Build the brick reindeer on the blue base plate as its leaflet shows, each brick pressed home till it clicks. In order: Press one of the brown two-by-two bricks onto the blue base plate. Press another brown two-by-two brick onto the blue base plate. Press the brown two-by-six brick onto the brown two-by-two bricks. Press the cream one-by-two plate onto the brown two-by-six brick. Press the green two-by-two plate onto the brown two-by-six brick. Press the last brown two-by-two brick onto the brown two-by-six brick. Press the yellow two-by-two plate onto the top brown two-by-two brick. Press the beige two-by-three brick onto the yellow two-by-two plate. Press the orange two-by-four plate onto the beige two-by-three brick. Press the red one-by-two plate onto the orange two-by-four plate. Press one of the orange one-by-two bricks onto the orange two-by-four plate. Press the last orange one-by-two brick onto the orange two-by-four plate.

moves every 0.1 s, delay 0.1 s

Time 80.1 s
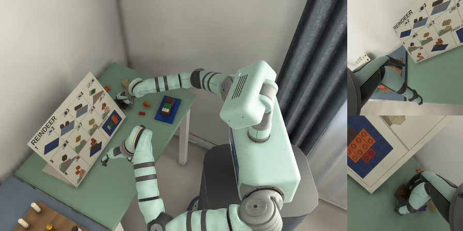C554 R433820502499600500410499543019t513516590i514558591m505536562e528766498 L445764392500600500600500504081t513510603i518411604m503411605e488747326

Rt500504499i500496498m500500499
Rt500509498i501492496m500500498
Rt501511497i502490495m500500497
hold
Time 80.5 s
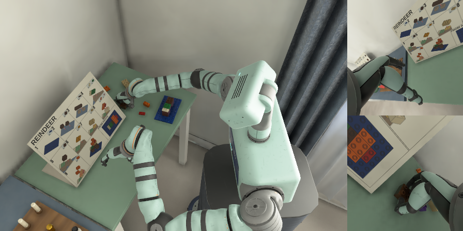C554 R433820502499600500410499543017t513518590i514557591m505536560e528766498 L445764392500600500600500504081t513510603i518411604m503411605e488747326

Rt501512497i502488496m500500497
Rt501511497
Rm500500497
R501500500
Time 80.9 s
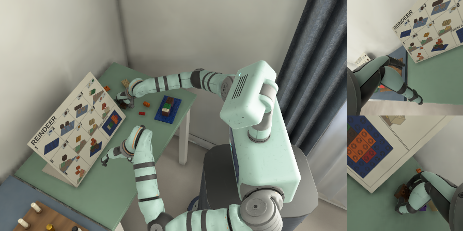C554 R433820502499600500410499543016t513518591i514558591m505536557e528766498 L445764392500600500600500504081t513510603i518411604m503411605e488747326

R501494499
R503485499500499500500t501511496m500500498
R511476500500492500500
R521472501500483500500
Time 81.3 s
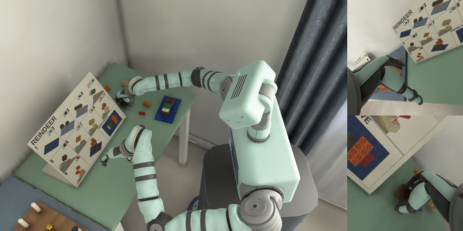C554 R435814502500600500408500538016t514518591i514558592m506536554e531763502 L445764393500600500600500504081t513510603i518411604m503411605e488747326

R529477500500476500500m500501499
R534485500500472500500
R536491500499470500500
R537494501499469500500
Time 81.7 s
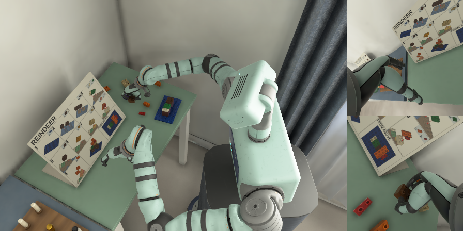C554 R448806502499600500400499499016t514519591i514558592m505537553e544752512 L445764393500600500600500504081t513510603i518411604m503411605e488747326

R537494501500470499500
R537494500500470499500e523484508
R537494500499470499500e522493504
R538495501499470499500
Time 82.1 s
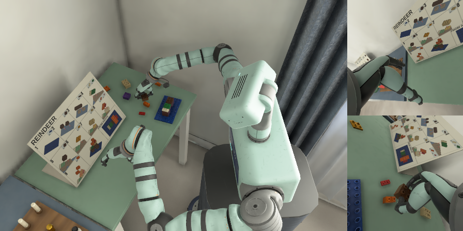C554 R464804503500600501411500455016t514519591i514558592m505537553e555745516 L445764392500600500600500504081t513510603i518411604m503411605e488748326

R538495501499470500500
R537495500499470500500
R537495500500470499500
R537497501500470499500
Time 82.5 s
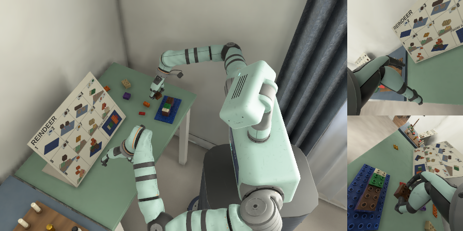C554 R480801504499600500439500421016t514519591i514558592m505537553e564743516 L445764392500600500600500504081t513510603i518411604m503411605e488748326

R533502500499472499500
R527507500499477499500
R517511500500486499500
R508512499
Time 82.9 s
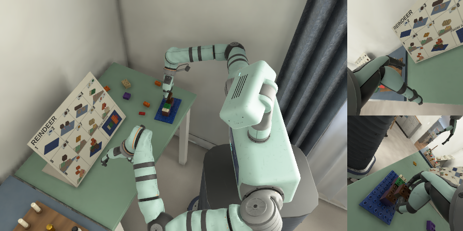C554 R492804504500600500468500405016t514519591i514558592m505537553e566744516 L445764392500600500600500504081t513510603i518411604m503411605e488748326

R503508499
hold
hold
hold
R501502500499499499500
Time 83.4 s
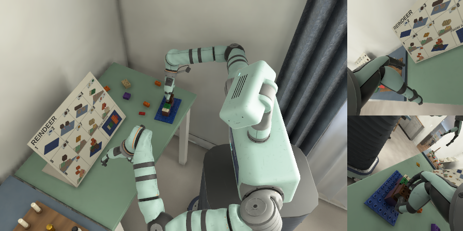C554 R492806504500600500469500405016t514519591i514558592m505537553e566745516 L445764392500600500600500504081t513510603i518411604m503411605e488748326

R501504500498498499500
R501504500
R501503500
R501504499
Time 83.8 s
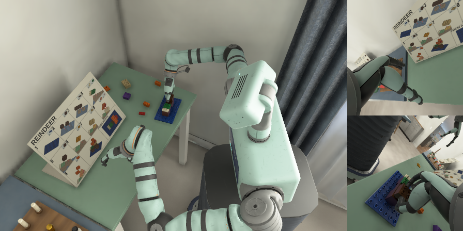C554 R492807504501600498470498405016t514519591i514558592m505537553e565746515 L445764392500600500600500504081t513510603i518411604m503411605e488748326

R501504499
hold
hold
R501503499
R501506499
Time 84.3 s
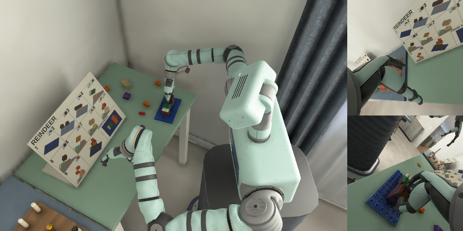C554 R492808504501600498470498405016t514519591i514558592m505537553e565747515 L445764392500600500600500504081t513510603i518411604m503411605e488748326

R501507499
R501507499
R501507499
R502507499
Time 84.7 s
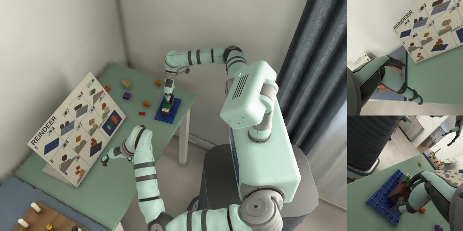C554 R492809504501600498470498405016t514519590i514558592m505537553e564748515 L445764392500600500600500504081t513510603i518411604m503411605e488748326

hold
R501507500
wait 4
R501501500t499505499i501493498
Rt499500500i500499500
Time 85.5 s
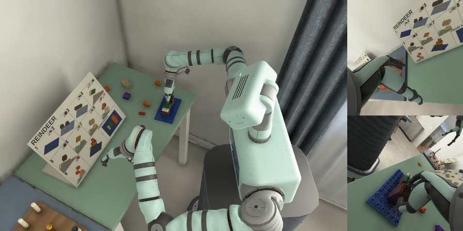C554 R492809504501600498470498405017t514519590i514558592m505537553e564748515 L445764392500600500600500504081t513510603i518411604m503411605e488748326

Rt500499500i500501500
R502501499t500498500i500502500
Rt500497500i500502500
Rt500497500i500503500
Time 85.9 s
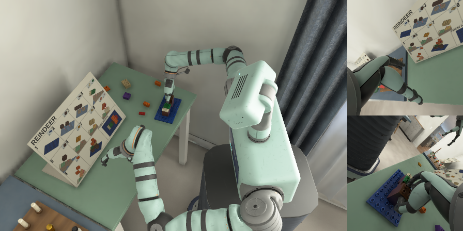C554 R492809504501600498470498405019t514517591i514560592m505537553e565748515 L445764392500600500600500504081t513510603i518411604m503411605e488748326

Rt498493500i499508500m500500502
R501499499t499495500i499506500m500499507
R500493498m500500506
R498485494m500500506
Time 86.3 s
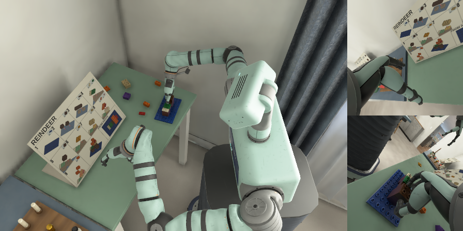C554 R492809504501600498470498405028t513511591i513567592m506537557e565747515 L445764392500600500600500504081t513510603i518411604m503411605e488748326

R491481478500498499500m500500504
R483482461500496499500
R477489449500494499500
R475496444500493499500
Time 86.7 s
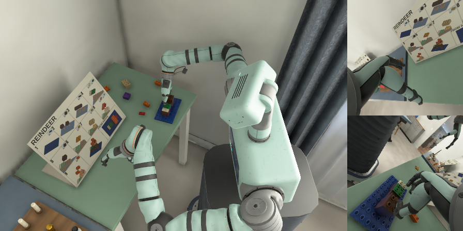C554 R487801492502600499474499403029t513511591i513567592m505537562e558744516 L445764392500600500600500504081t513510603i518411604m503411605e488748326

R474499444500493499500
R474500443500494499500
R475500443500494499500
R475500442500493500500
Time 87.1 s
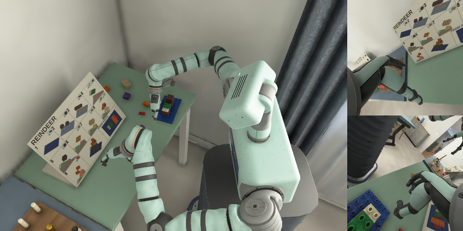C554 R475801468505600500484501401029t513511591i513567592m505537562e540750512 L445764393500600500600500504081t513510603i518411604m503411605e488748326

R474500442500493500500
R474500442500493500500
R474501442500493500500
R475505444500494500500e456517461
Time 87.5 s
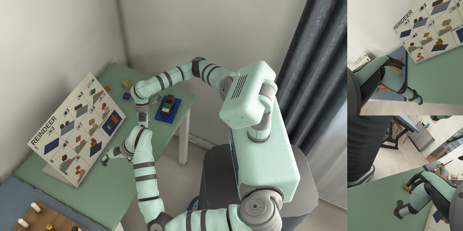C554 R463801443507600501495502400029t513511591i513567592m505537562e519758500 L445764392500600500600500504081t513510603i518411604m503411605e488748326

R481517456501494500500e468518462
R488528470501495500500
R494526484500497500500
R499518493
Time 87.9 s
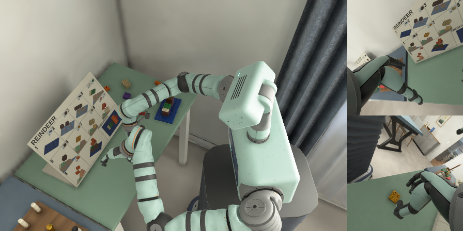C554 R455809427508600503503502400029t513511591i513567592m505537562e510765487 L445764392500600500600500504081t513510603i518411604m503411605e488747326

R501510498
hold
hold
hold
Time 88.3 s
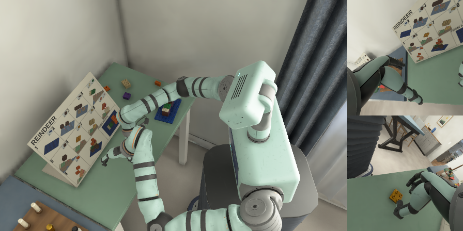C554 R455813426508600502504502400029t513511591i513567592m505537562e510766486 L445764393500600500600500504081t513510603i518411604m503411605e488747326

R501513498500499501500
R501525498
R501524498501500501500
R501517499
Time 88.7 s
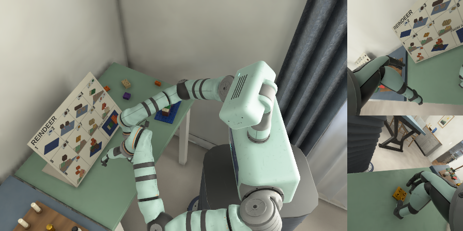C554 R455820426507600503504502400029t513511591i513567592m505537562e511769483 L445764392500600500600500504081t513510603i518411604m503411605e488748326

R501509499
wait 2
Ri500502501
Rt500502500i500498501
Rt500505500i500496501
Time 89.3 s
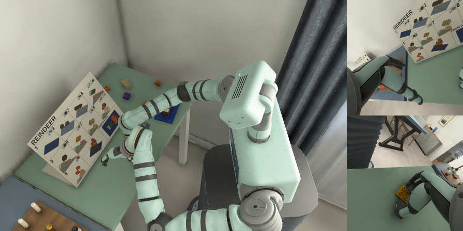C554 R455822425507600503504502400028t513511591i513566591m505537562e511770482 L445764392500600500600500504081t513510603i518411604m503411605e488748326

hold
Rt501504500i501495501
Rt501503500i501495501
R501502501
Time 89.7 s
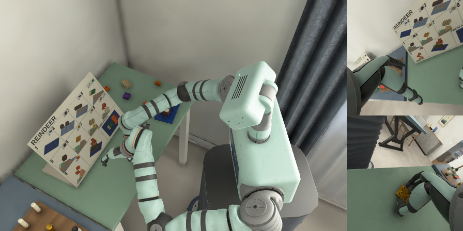C554 R455822425507600503504502400021t514516591i514562591m505537562e511770482 L445764392500600500600500504081t513510603i518411604m503411605e488748326

Ri500495501
Rt500502500i500495501
Rt500498500i499500500
Rt499501499i500499499m500500499
Rt500504499i501497499m500500497
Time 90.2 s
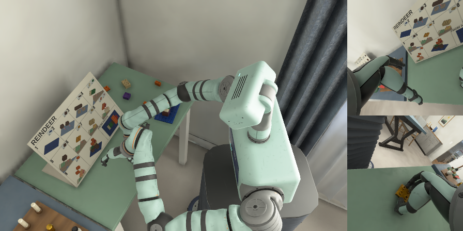C554 R455822425507600503504503400019t514516591i514559591m505537562e511770482 L445764392500600500600500504081t513510603i518411604m503411605e488748326

Rt500506499i501495499
Rt500504499m500500497
Rt501506499i501494499m500500497
Ri501493499
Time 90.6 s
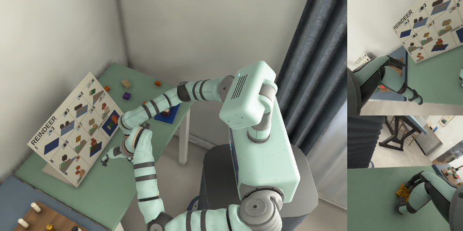C554 R455822426507600503504503400017t514518590i514558591m506537559e511770482 L445764392500600500600500504081t513510603i518411604m503411605e488747326

Rm500500497
hold
R501501500
R501494500m500500498
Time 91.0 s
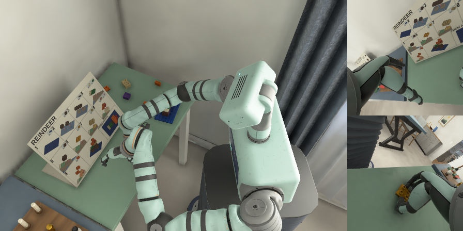C554 R455822426507600503504503400016t514518591i515558591m506537556e511770482 L445764392500600500600500504081t513510603i518411604m503411605e488748326

R502484503
R508473515500502500500
R515467530500505499500m500501498
R522474543501506498500
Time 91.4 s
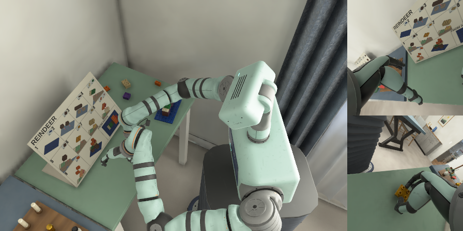C554 R457813430507600503502503400016t514518591i515558592m506537554e515764492 L445764392500600500600500504081t513510603i518411604m503411605e488747326

R526484551501506498500
R526489554501507498500
R526490554501507498500
R527490554501507497500e536475526
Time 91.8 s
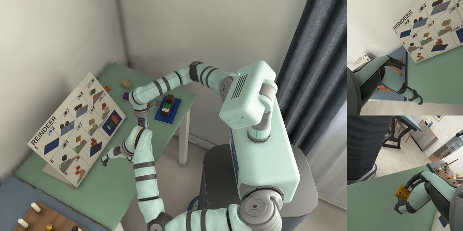C554 R468805453508600504491504400017t514518591i515558592m506538552e531754507 L445764393500600500600500504081t513510603i518411604m503411605e488748326

R527490555501507497500e536474522
R527490555501507498500
R527490555501507498500
R526490555502506497500
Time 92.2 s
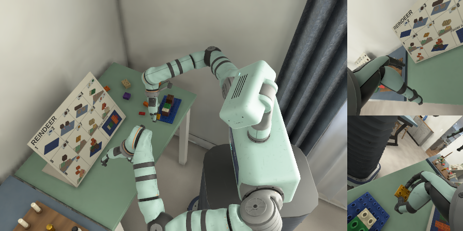C554 R480801477511599503481506402017t514518591i515558592m506538552e548742516 L445764392500600500600500504081t513510603i518411604m503411605e488747326

R526491553502506497500
R524496549501506498500
R520503541501505499500
R513509525501503499500
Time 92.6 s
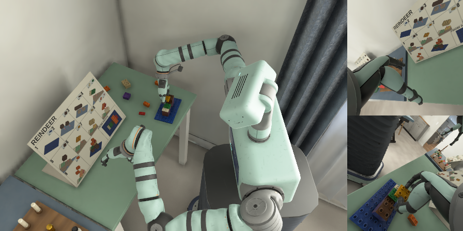C554 R490798499514599503472507404017t514518591i515558592m506538552e558734518 L445764392500600500600500504081t513510603i518411604m503411605e488747326

R506513510
R502509502
hold
hold
